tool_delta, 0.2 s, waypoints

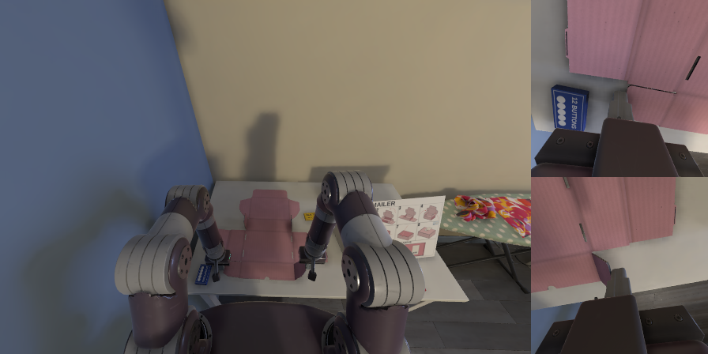R 179 799 308, 2 100 1, 100 -2 -4, 0. L -195 858 325, -1 100 1, 100 1 -3, 0. Base. Camera 1650, 0 69 73, 100 0 0

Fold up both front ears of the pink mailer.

R501462502502500499505 L501502501499500500500 B500500500
